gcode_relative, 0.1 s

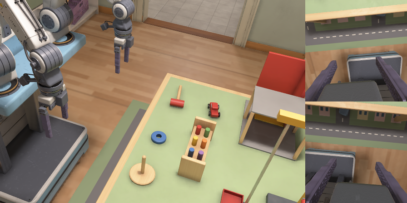R 551 -264 273, 0 0 -100, 0 -100 0, 80. L 589 156 252, 0 0 -100, 0 -100 0, 80. Camera 994 -824 973, -19 73 -65, 94 32 9

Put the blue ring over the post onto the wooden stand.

T1 G91 G1 X1.2 Y1.9 Z-0.6 A0.0 B0.0 C0.3 S80.0
